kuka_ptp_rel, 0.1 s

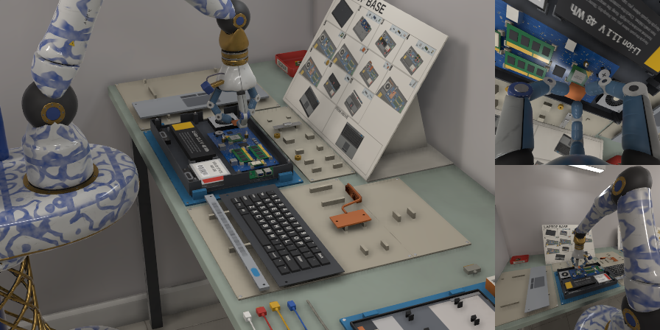R joints 1 19 5 112 -2 49 -82, 472 21 45, 0 0 -100, 6 100 0, 27, tips 0 -22 132, 19 10 132, -18 10 132. Torso joints 447. Base. Camera -69 -1615 832, 29 84 -46, 94 -34 -3

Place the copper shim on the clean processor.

PTP_REL {A1 0.20, A2 0.39, A3 0.22, A4 0.65, A5 0.12, A6 -1.15, A7 -0.79}
GRIP(12.5)
